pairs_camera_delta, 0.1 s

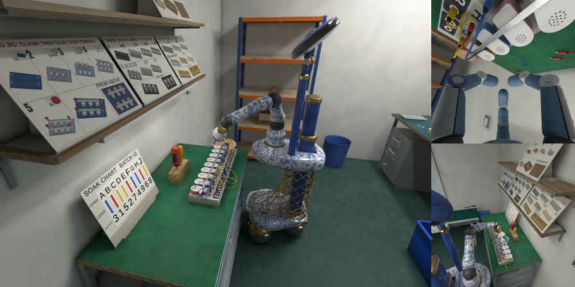R 0 -21 1581, -26 42 87, -97 -11 -23, 19, tips 0 -18 133, 15 9 132, -15 9 132. Base. Camera 837, 0 -90 -43

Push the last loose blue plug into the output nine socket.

position x=-26 y=-14 z=+16 rotation rx=-6.5 ry=+5.6 rz=+13.8 thumb thumb_x=+0 thumb_y=+0 thumb_z=+0 index index_x=+0 index_y=+0 index_z=+0 middle middle_x=-1 middle_y=+0 middle_z=+0 | base forward=+0 left=+0 turn_left=+0.0
